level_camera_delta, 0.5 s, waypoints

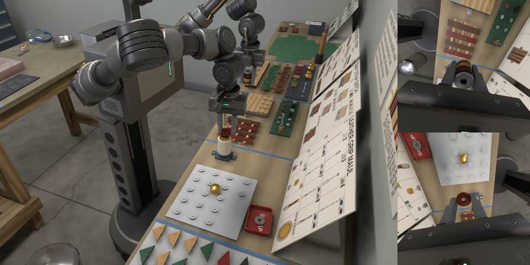R 76 571 781, 0 100 0, -96 0 28, 32. L 175 534 1048, 0 100 0, 94 0 -34, 33. Base. Camera 787, -2 60 80, 100 3 0

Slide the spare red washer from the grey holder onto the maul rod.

R506472619501450500491 L500500500500500500467 B500500500
